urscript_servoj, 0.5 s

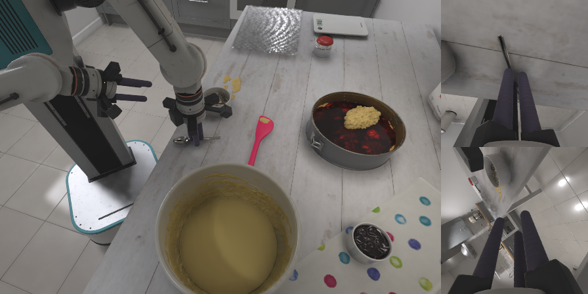R joints 87 13 80 122 63 33 -113, 290 275 117, -20 79 -57, 58 -38 -72, 36. L joints 140 -8 -23 128 60 -30 14, 443 358 12, 0 0 -100, 93 -36 0, 12. Torso joints 735. Camera 881 226 551, -56 26 -79, 46 89 -3
servoj([1.5266, 0.2253, 1.4021, 2.1369, 1.0979, 0.5747, -1.9789]) # right
rq_move(176) # right
servoj([2.4498, -0.1443, -0.4003, 2.2260, 1.0511, -0.5316, 0.2403]) # left
rq_move(228) # left
set_torso([0.735])

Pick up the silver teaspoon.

servoj([1.5233, 0.1946, 1.4010, 2.1074, 1.0969, 0.5727, -1.9748]) # right
rq_move(187) # right
servoj([2.5289, -0.1937, -0.4323, 2.2456, 1.0143, -0.6192, 0.3060]) # left
rq_move(235) # left
